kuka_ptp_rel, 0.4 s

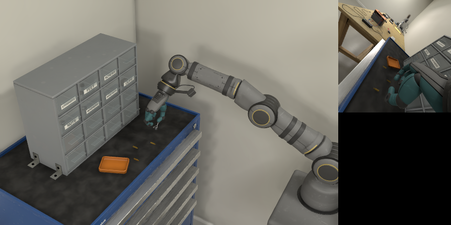R joints -4 55 5 25 33 83 -68, 618 160 81, 5 5 -100, 27 96 6, 10, tips 14 23 90, 15 56 91, 5 37 62. Torso joints 493. Camera 0 1092 922, 42 -70 -58, -85 -52 1

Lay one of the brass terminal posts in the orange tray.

PTP_REL {A1 -0.50, A2 0.08, A3 0.46, A4 6.27, A5 -0.52, A6 -4.01, A7 -5.02}
GRIP(8.2)
SET_thumb({thumb_x 0.0, thumb_y 1.3, thumb_z -0.1})
SET_index({index_x 0.0, index_y -1.4, index_z -0.2})
SET_middle({middle_x 0.0, middle_y 0.2, middle_z 0.1})
